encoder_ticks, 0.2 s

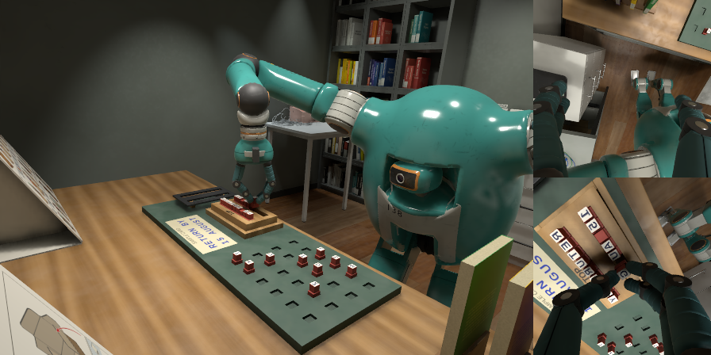R joints 146 99 -117 128 -73 79 93, 388 -305 83, -6 1 -100, -74 67 5, 5, tips 0 -11 145, 12 13 146, -12 9 145. L joints 150 97 -72 118 -46 115 -26, 329 277 322, 0 -1 -100, -1 -100 1, 126, tips 0 75 145, 12 -74 147, -12 -74 147. Torso joints 366. Base. Camera 1002 219 376, -75 -60 -29, -63 77 4
3707,3177,716,3504,1212,2943,3106,5,0,-11,145,12,13,146,-12,9,145,3757,3147,1223,3392,1521,3354,1757,126,0,75,145,12,-74,147,-12,-74,147,366,0,0,2048

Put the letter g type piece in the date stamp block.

3699,3191,713,3500,1215,2937,3105,0,0,-7,143,12,7,144,-12,10,145,3757,3147,1223,3392,1521,3354,1757,126,0,75,145,12,-74,147,-12,-74,147,366,0,0,2048
